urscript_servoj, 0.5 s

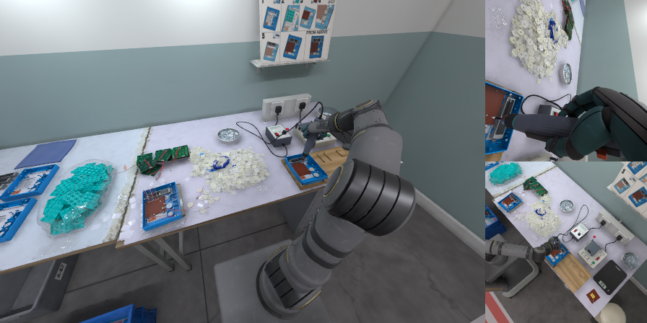R joints 78 11 30 90 42 63 -125, 437 -285 188, 42 -35 -84, 64 77 0, 30, tips 14 16 105, 20 59 105, 5 58 105. Torso joints 339. Base. Head -17 45. Camera 17 134 574, 68 -21 -71, -29 -96 0
servoj([1.3653, 0.1895, 0.5175, 1.5736, 0.7351, 1.1018, -2.1887])
rq_move(159)
set_thumb([0.014, 0.016, 0.105])
set_index([0.020, 0.059, 0.105])
set_middle([0.005, 0.058, 0.105])
set_torso([0.339])
set_base([0.000, 0.000, 0.0000])
set_head([-0.2984, 0.7867])

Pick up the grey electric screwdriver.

servoj([1.3661, 0.1877, 0.5176, 1.5731, 0.7357, 1.1037, -2.1881])
rq_move(207)
set_thumb([0.014, 0.044, 0.096])
set_index([0.018, 0.045, 0.101])
set_middle([0.005, 0.046, 0.100])
